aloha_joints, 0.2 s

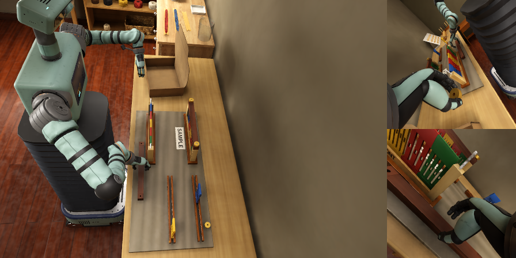R joints 47 51 -102 118 23 -83 135, 315 -172 861, 0 0 -100, 100 1 0, 41, tips 12 13 104, 20 66 105, 5 66 105. L joints -10 54 11 117 119 -100 -24, 298 352 1029, 0 0 -100, -35 94 0, 20, tips 13 -23 104, 20 -55 105, 6 -56 105. Torso joints 402. Base. Camera 353 -841 2058, 17 60 -78, 99 -9 14
[-0.167, 0.946, 0.188, 2.044, 2.071, -1.738, -0.411, 0.25, 0.013, -0.023, 0.104, 0.020, -0.055, 0.105, 0.006, -0.056, 0.105, 0.822, 0.884, -1.779, 2.063, 0.398, -1.453, 2.349, 0.50, 0.012, 0.013, 0.104, 0.020, 0.066, 0.105, 0.005, 0.066, 0.105, 0.402, 0.000, 0.000, 0.000]

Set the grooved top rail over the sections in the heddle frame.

[-0.167, 0.945, 0.187, 2.044, 2.070, -1.738, -0.413, 0.06, 0.013, -0.038, 0.100, 0.019, -0.047, 0.103, 0.005, -0.048, 0.102, 0.799, 0.828, -1.781, 1.995, 0.375, -1.439, 2.356, 0.50, 0.012, 0.013, 0.104, 0.020, 0.066, 0.105, 0.005, 0.066, 0.105, 0.403, 0.000, 0.000, 0.000]
